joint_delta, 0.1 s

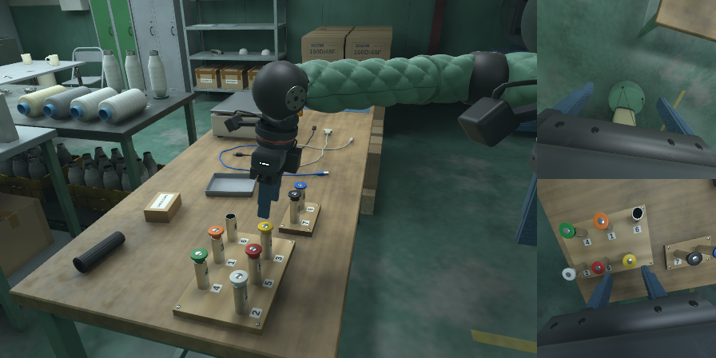R joints 87 29 -82 78 80 -91 49, 953 -116 148, 13 0 -99, 0 -100 0, 51. L joints 87 45 -67 122 99 -109 78, 625 146 280, 0 0 -100, 0 -100 0, 110. Torso joints 634. Camera 776 434 497, 27 -85 -46, -96 -29 -3

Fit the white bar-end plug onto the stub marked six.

R492458499486475512527500 L494502497504493505499500 T509
